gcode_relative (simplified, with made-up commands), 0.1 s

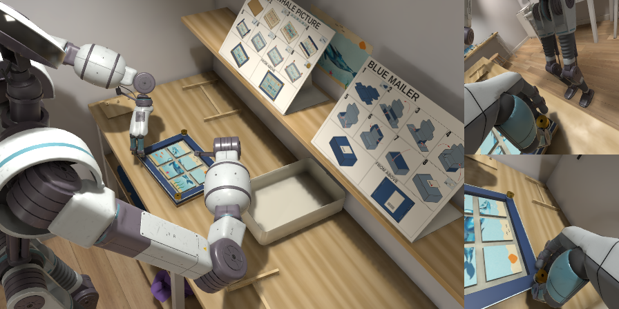R 656 109 56, 1 -2 -100, 62 78 -1, 31, tips 22 32 153, 34 84 154, 9 84 154. L 430 378 56, 0 1 -100, 47 88 1, 31, tips 22 -32 153, 34 -83 154, 9 -84 154. Base. Camera -26 -972 1342, 40 61 -68, 86 -51 5

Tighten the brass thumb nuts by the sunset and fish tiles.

T1 G91 G1 X0.3 Y0.4 Z-0.4 A0.4 B-0.1 C7.9 S31.1
T2 G91 G1 X-0.6 Y0.7 Z-0.5 A0.1 B0.0 C8.7 S31.1
